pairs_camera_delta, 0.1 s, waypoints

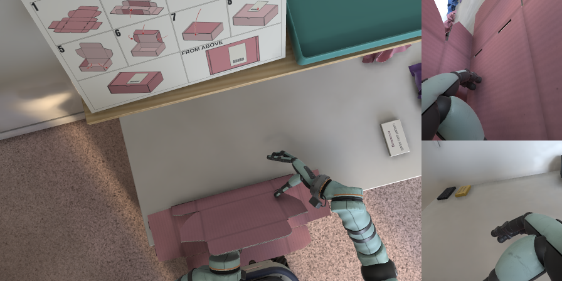R 172 92 1088, -82 23 53, -11 -96 25, 81, tips 14 -16 101, 18 88 105, 3 90 105. L 70 232 1169, -20 -9 97, -63 77 -6, 81, tips 13 31 89, 19 -110 90, 4 -110 91. Base. Camera 1184, 0 -9 -100

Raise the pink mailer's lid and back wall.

R: position x=-10 y=-49 z=+0 rotation rx=+0.3 ry=+0.0 rz=+0.1 thumb thumb_x=-7 thumb_y=+0 thumb_z=-1 index index_x=+0 index_y=+1 index_z=-1 middle middle_x=+0 middle_y=+0 middle_z=+1 | L: position x=-1 y=+0 z=+7 rotation rx=-0.3 ry=-0.6 rz=-0.1 thumb thumb_x=+1 thumb_y=-1 thumb_z=+1 index index_x=+3 index_y=+4 index_z=+3 middle middle_x=+0 middle_y=+0 middle_z=+0 | base forward=+0 left=+0 turn_left=+0.0
